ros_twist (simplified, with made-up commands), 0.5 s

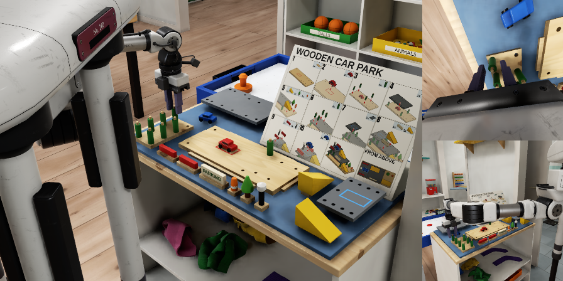R 814 -87 67, 0 0 -100, -61 -79 0, 34. Base. Camera -598 -461 757, 86 16 -49, 16 -99 -4

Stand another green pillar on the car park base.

twist: {linear: {x: 0.000, y: 0.000, z: -0.030}, angular: {x: 0.00, y: -0.02, z: 0.00}}
gripper: {position: 0.034}
cmd_vel: {linear: {x: 0.000, y: 0.000}, angular: {z: 0.000}}
